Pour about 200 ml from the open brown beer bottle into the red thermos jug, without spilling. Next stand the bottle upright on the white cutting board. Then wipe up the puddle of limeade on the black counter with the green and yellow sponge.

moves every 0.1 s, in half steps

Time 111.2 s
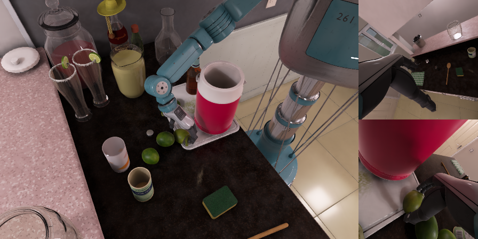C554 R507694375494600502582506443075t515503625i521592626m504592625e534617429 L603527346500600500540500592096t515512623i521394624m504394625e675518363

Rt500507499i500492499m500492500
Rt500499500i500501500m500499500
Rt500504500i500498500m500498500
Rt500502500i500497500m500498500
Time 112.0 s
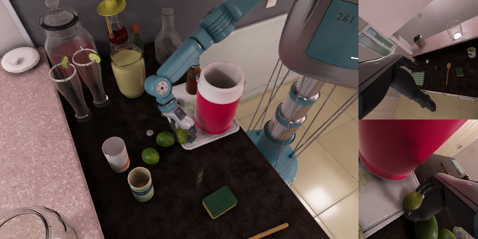C554 R507694375494600502582506443058t515511625i521583625m504584625e534617429 L603527346500600500540500592096t515512623i521394624m504394625e675518363

Rt500501500i500498500m500498500
Rt500502500m500498500
Rt500506500i500496500m500497500
Rt499500500i500499500m500499500
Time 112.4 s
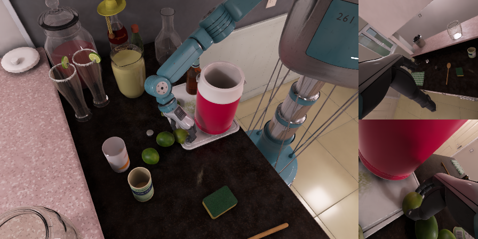C554 R507694375494600502582506443053t516514625i521581625m504582625e534617429 L603527346500600500540500592096t515512623i521394624m504394625e675518363

R502500501i500501500
R508502500t500498500
R514502502
R518500501e495512532
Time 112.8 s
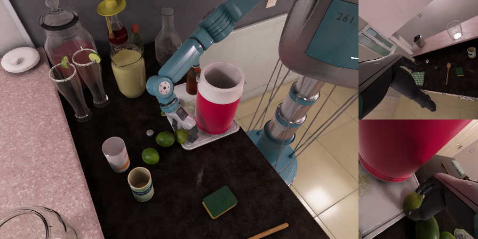C554 R509694375494600502582506443054t515513625i521581625m504581625e534618431 L603527346500600500540500592096t515512623i521394624m504394625e675518363

R518498501
R518500501
R518500501
R516500501
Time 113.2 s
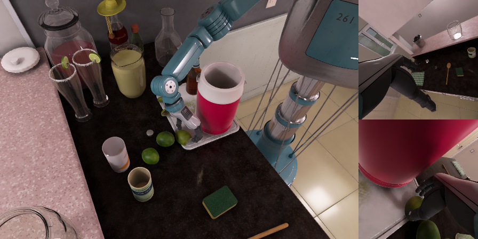C554 R513694375494600502582507443054t515512625i521582625m504581625e533620437 L603527346500600500540500592096t515512623i521394624m504394625e675518363

R512500502
hold
R502500501
hold
